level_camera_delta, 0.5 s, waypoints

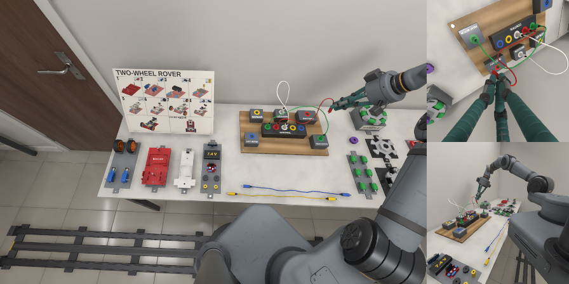R 508 592 471, -31 90 30, -92 -22 -31, 9. Base. Camera 780, 0 89 46, 100 0 0

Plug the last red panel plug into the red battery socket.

R475561548520501520491 B500500500
